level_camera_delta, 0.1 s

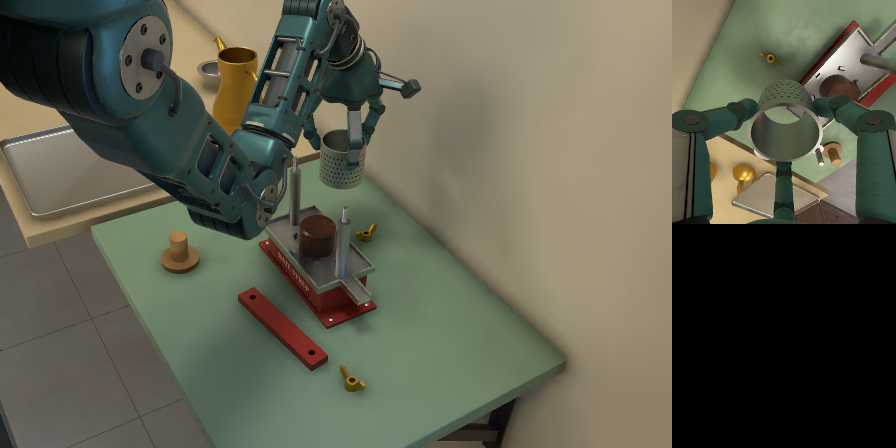R 45 601 950, 0 100 1, -75 0 -66, 63, tips 0 -38 152, 35 20 152, -36 21 152. Base. Camera 792, 3 62 78, 100 -5 0

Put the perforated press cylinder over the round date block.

R485487448499510500485t500520493i474485490m526486490 B500500500
